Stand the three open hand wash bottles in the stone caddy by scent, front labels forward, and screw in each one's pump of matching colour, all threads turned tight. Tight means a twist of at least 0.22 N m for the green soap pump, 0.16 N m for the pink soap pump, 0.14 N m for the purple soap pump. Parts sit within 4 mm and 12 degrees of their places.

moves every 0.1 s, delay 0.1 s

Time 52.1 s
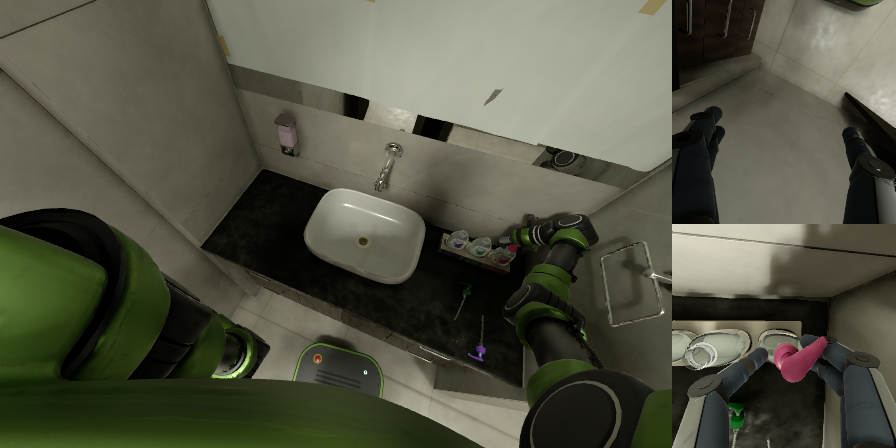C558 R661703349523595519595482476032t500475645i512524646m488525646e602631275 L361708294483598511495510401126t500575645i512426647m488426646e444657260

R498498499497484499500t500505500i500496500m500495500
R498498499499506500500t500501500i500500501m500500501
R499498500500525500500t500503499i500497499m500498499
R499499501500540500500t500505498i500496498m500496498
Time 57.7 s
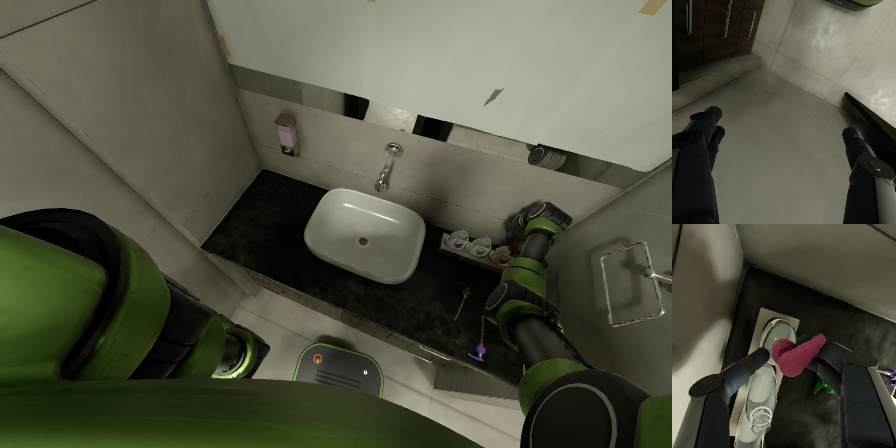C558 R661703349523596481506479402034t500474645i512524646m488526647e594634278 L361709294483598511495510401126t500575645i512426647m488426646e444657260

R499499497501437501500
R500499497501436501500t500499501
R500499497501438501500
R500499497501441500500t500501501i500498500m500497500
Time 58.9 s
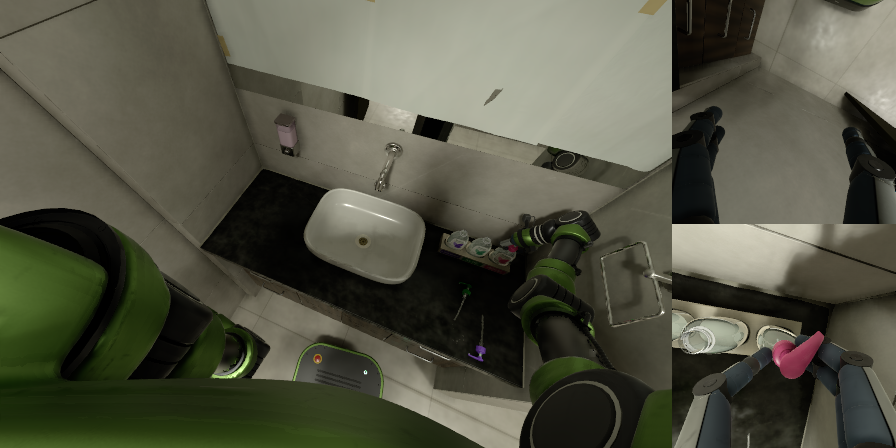C558 R661704349524596517596480480023t500479645i512520646m488519646e604627278 L361708294483598511495510401126t500575645i512426647m488426646e444656260

R498498502500556500500t500507498
R499498502500560499500
R499499502500563499500i500494498
R500499502501564499500
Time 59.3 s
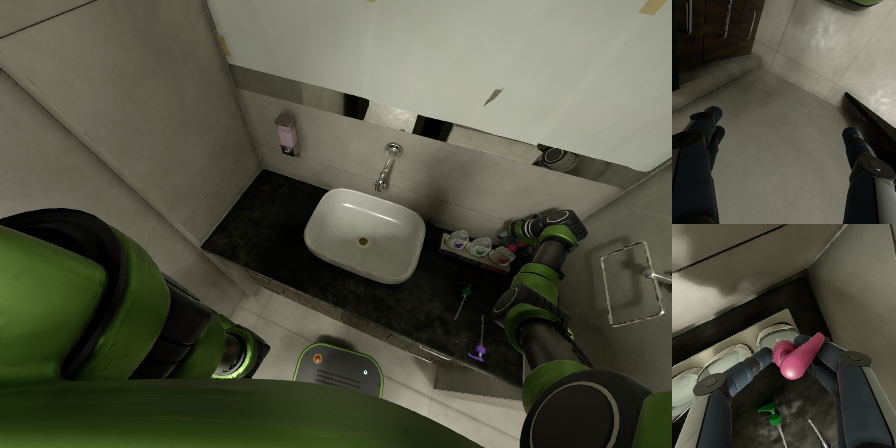C558 R661703349529596497562479425022t500480644i512519646m488519646e598633275 L361708294483598511495510401126t500575645i512426647m488426646e444657260

R500499502501562500500
R501499501501559500500
R501499501501554500500
R501499501501548499500t500506498i500495498m500494498
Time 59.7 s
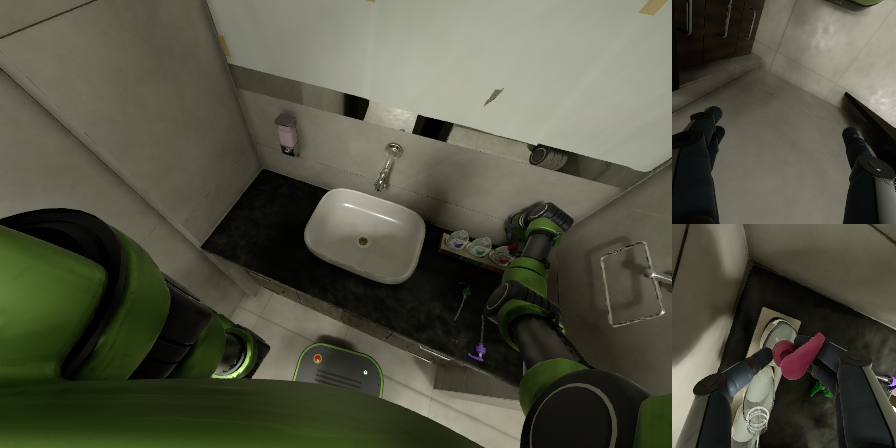C558 R662704349520596479495479402022t500480644i512519646m488519646e595634278 L361709294483598511495510401126t500575645i512426647m488426646e444657260

R500499501500533499500t500503499i500498499m500497499
Rt500499500i500501500m500501500
R499498498500494500500t500498500i500502500m500502500
R498498498500476500500t500497500i500503500m500503500
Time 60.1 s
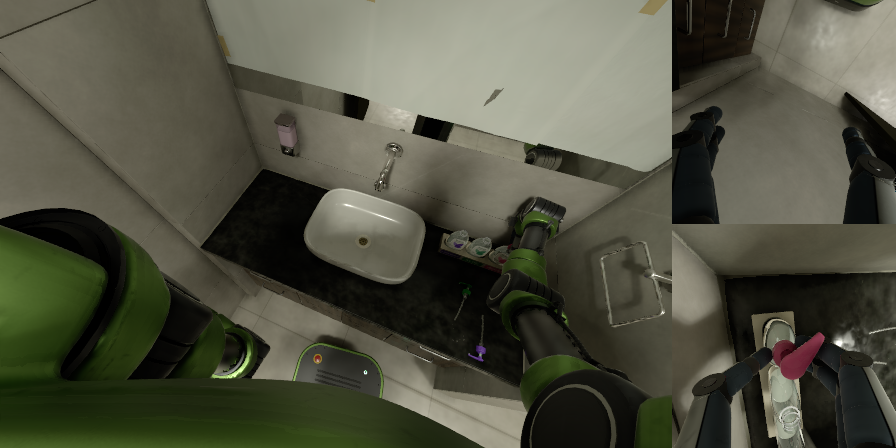C558 R662704350512596473460480410024t500479645i512520646m488520646e595630282 L361709294483598511495510401126t500575645i512426647m488426646e444656260

R497499497500460500500t500496500i500504500m500504500
R497500497500451500500t500495500i500505500m500506500
R498499497500444501500
R498499497501440501500t500498501
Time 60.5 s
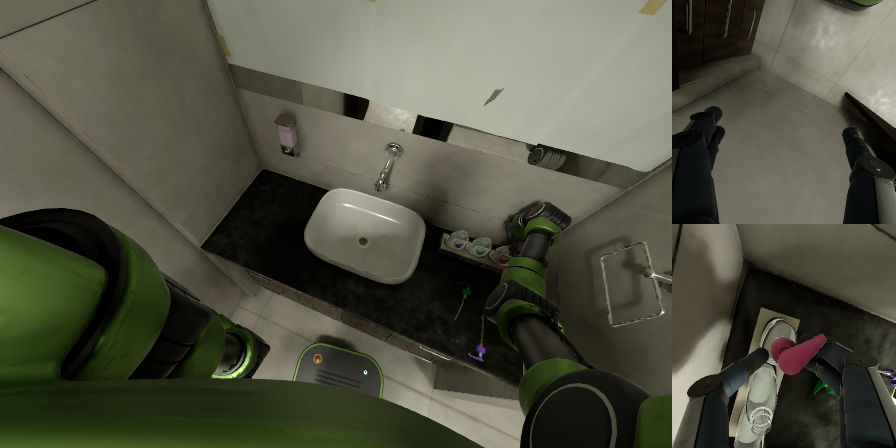C558 R661704349523595481506479402034t500474645i512525646m488525646e594634278 L361709294483598511495510401126t500575645i512426647m488426646e444657260

R499499497501437501500t500499501
R499500497501436500500
R500499497501438500500
R500499497501441500500t500502500i500499500m500499500
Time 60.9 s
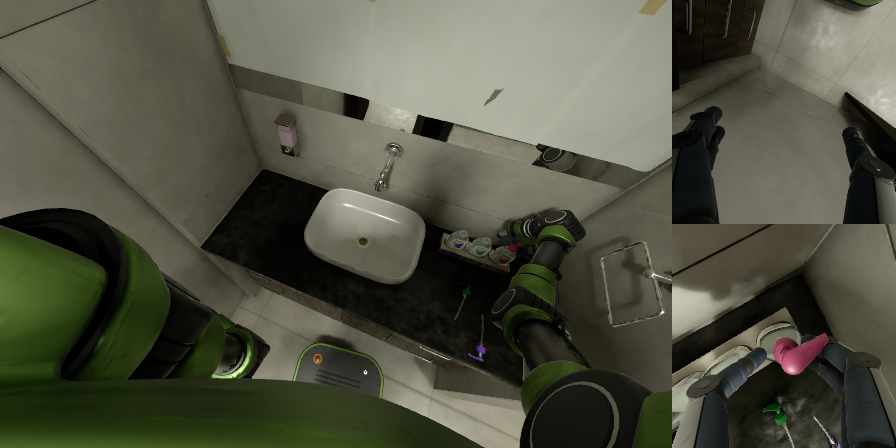C558 R661704349529596501571479433037t500472646i512527646m488527646e597634275 L361709294483598511495510401126t500575645i512426647m488426646e444657260

R500498497500446501500m500498500
R500499497500452501500t500501500m500499500
R500498498500465500500t500502500i500499500m500499500
R499499498500481500500t500501500
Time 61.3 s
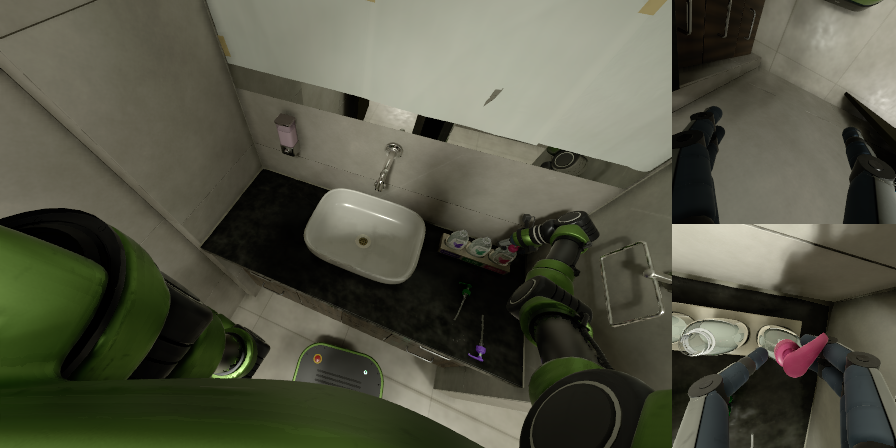C558 R661704348522596519597480489035t500474646i512526646m488526646e604628278 L361708294483598511495510401126t500575645i512426647m488426646e444657260

Rt500502500i500499500m500498500
R499498499t500501500m500499500
Rt500499500i500498500m500499500
Rt500502500i500499500m500499500
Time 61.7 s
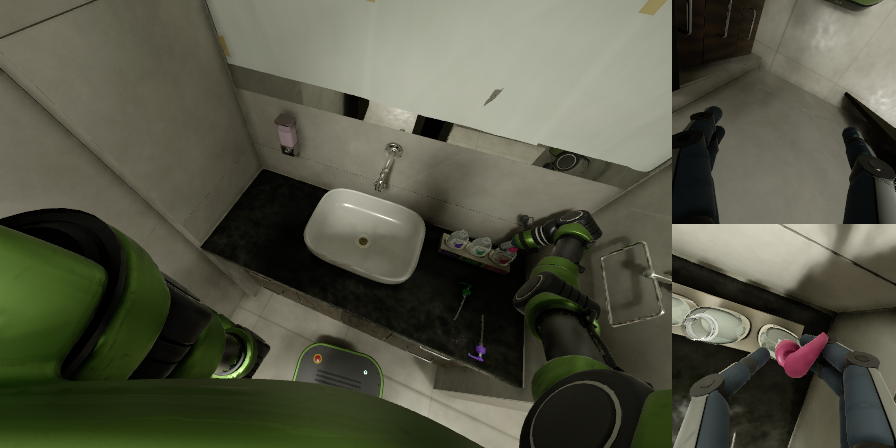C558 R661703348520596521598480499032t500476645i512525646m488524646e606625279 L361708294483598511495510401126t500575645i512426647m488426646e444657260

R500499499500501500500t500505500i500496500m500495500
R501499500500503500500i500495500
R500499500500513500500m500495500
R499499500500526500500t500501500i500501500m500499500
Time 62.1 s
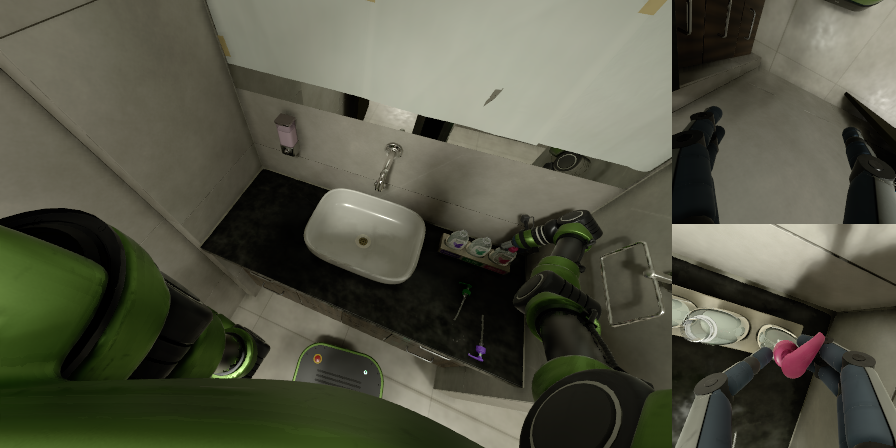C558 R661703349520596520598480497025t500479646i512522647m488522647e606625279 L361708294483598511495510401126t500575645i512426647m488426646e444657260

R498499501500540500500t500504498i500499499m500498499
R499499501500549500500t500507497i500496498m500495498
R499499502500556500500t500509497i500494498m500494498
R500499502501560499500t500507498m500494498
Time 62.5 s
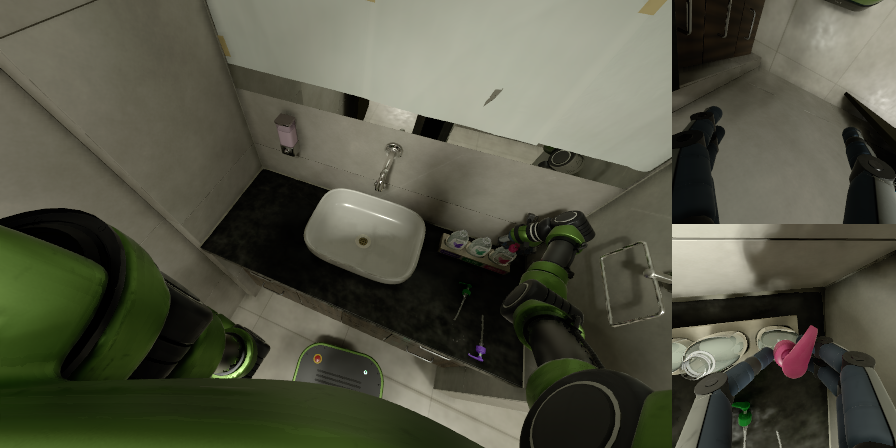C558 R661703349527596508585480452023t500481645i512521646m488521646e601630276 L361708294483598511495510401126t500575645i512426647m488426646e444656260

R499499502501562499500
R500499502501563499500
R500498502501562500500m500494498
R501499501501560500500
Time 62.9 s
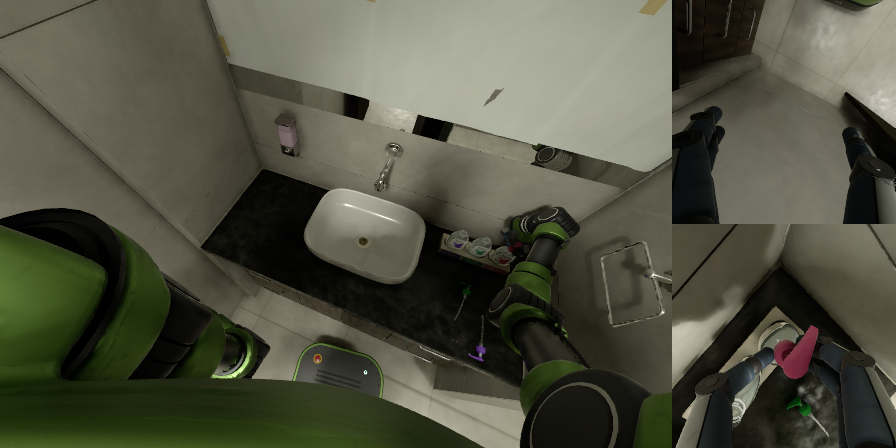C558 R662704349526596487530479407022t500481644i512521646m488521646e596634276 L361709294483598511495510401126t500575645i512426647m488426646e444657260

R501499501500554500500
R501499501500548499500t500506498i500495499
R500498500500533499500t500503499i500498499m500497499
Rt500499500i500501500m500501500
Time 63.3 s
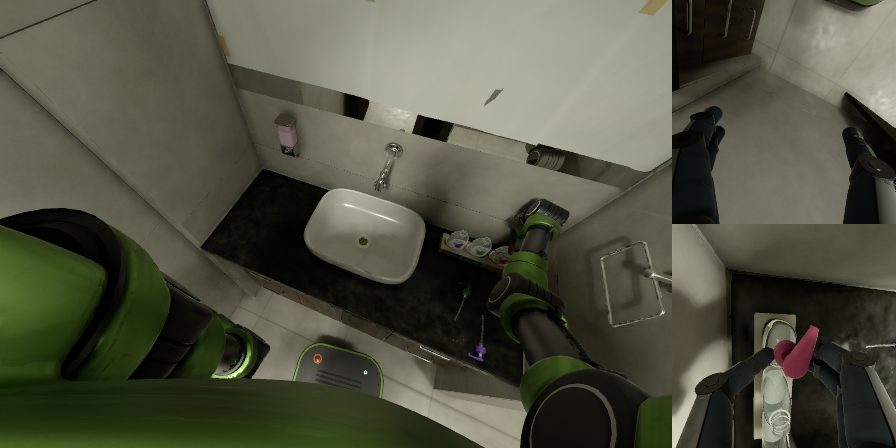C558 R662704350513596474468479408022t500481645i512521646m488521646e595631281 L361708294483598511495510401126t500575645i512426647m488426646e444657260

R499498498500494500500t500498500i500502500m500502500
R498499498500476500500t500497500i500503500m500503500
R497499498500460500500t500496500i500504500m500504500
R497500497500451500500t500494500i500504500m500504500
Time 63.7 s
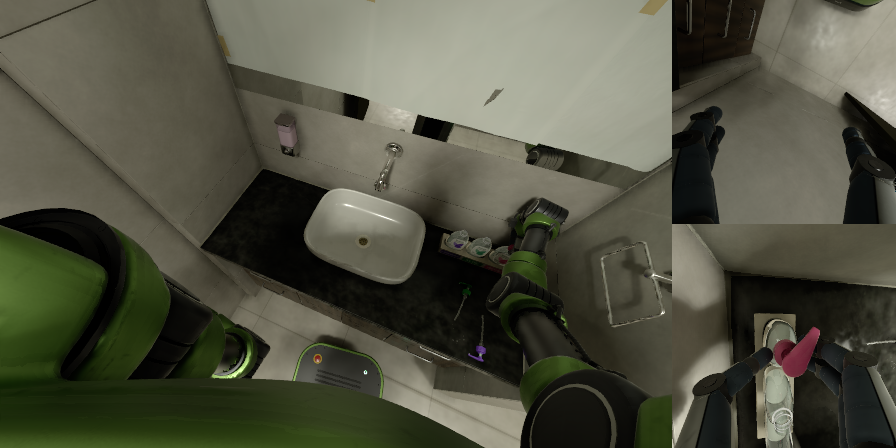C558 R662703349516596475476479405028t500479645i512524646m488523646e595631281 L361709294483598511495510401126t500575645i512426647m488426646e444657260

R498499497500444501500i500502500
R498500497501440501500t500496500
R499499497501437501500m500501500
R499499497501436500500
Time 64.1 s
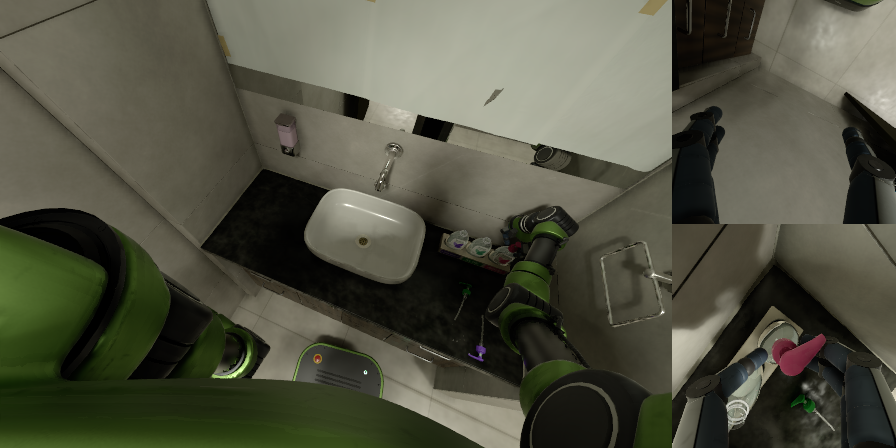C558 R661704349527596490541479411036t500473645i512526646m488526646e595634276 L361709294483598511495510401126t500575645i512426647m488426646e444657260

R500499497501438500500t500499501i500501501
R500499497501441500500t500500501i500500501m500499501
R500498497500446501500t500504500i500496500m500495500
R500498497500452501500t500505500i500495500
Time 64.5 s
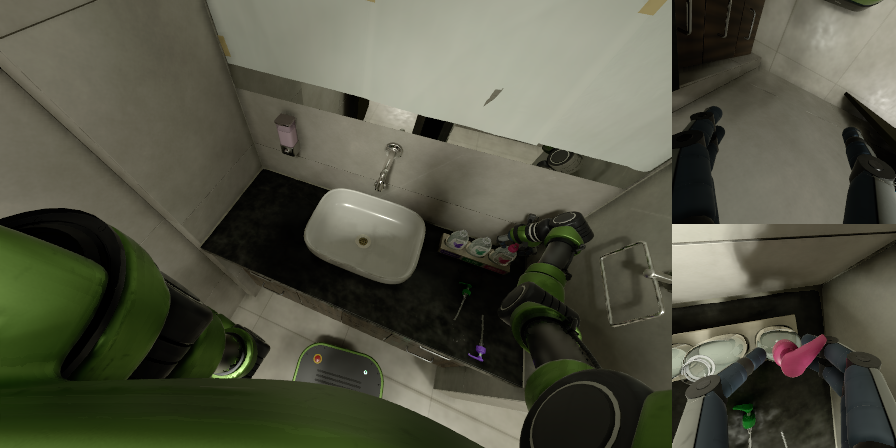C558 R661704349527596512590479462038t500472646i512527647m488526647e600632276 L361709294483598511495510401126t500575645i512426647m488426646e444657260

R500498498500466501500t500505500i500495500m500494500
R499499499500484500500t500505500i500495500m500495500
R498499500500506500500t500501500i500499500m500499500
R498499500500525500500t500503499i500498499m500498499
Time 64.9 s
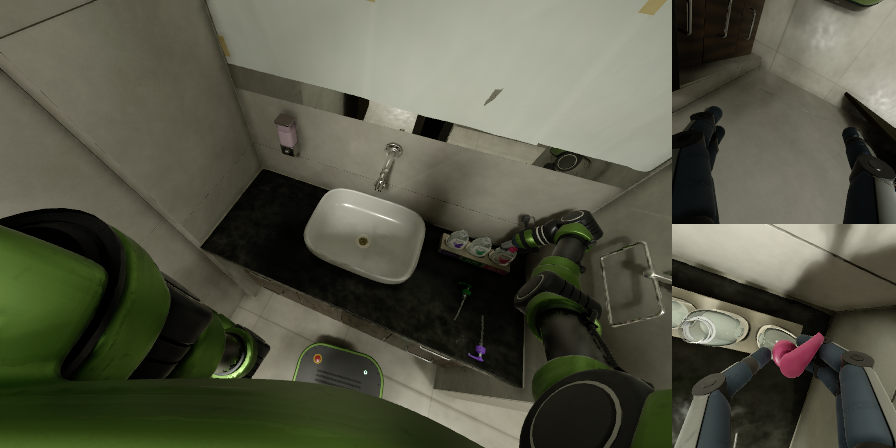C558 R661703348520596521598480497026t500478645i512521647m488520647e606625279 L361708294483598511495510401126t500575645i512426647m488426646e444657260

R498499501500540500500t500504499i500497499m500497499
R498499501500549500500t500502499i500498499m500498499
R499499502500556500500t500503499i500497499m500496499
R499499502500560500500t500503499
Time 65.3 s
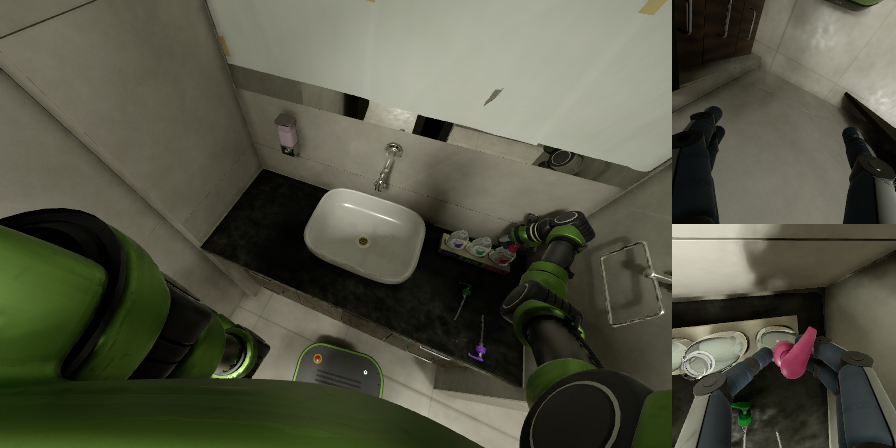C558 R661703349527596508585480452024t500479645i512520646m488520646e601630276 L361708294483598511495510401126t500575645i512426647m488426646e444657260

R500499502500563499500t500504499i500497499m500495499
R500500502500563499500t500505499i500496499
R500499502501562499500m500495498
R501499502501559500500t500506498i500495499m500494498
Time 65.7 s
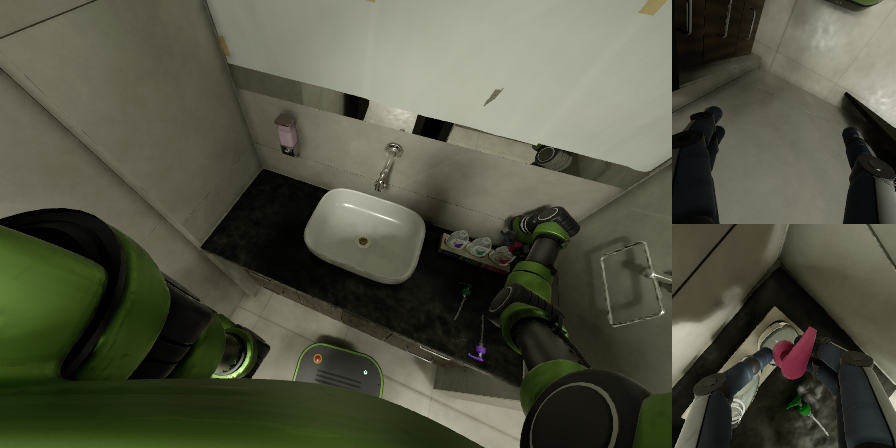C558 R662704349526596486529479407023t500480645i512520646m488520646e596634276 L361709294483598511495510401126t500575645i512426647m488426646e444657260

R501499501501554500500
R501499501501548499500
R500499500500534499500t500502499i500498499m500498499
R499499500500517499500t500499500i500501500m500501500
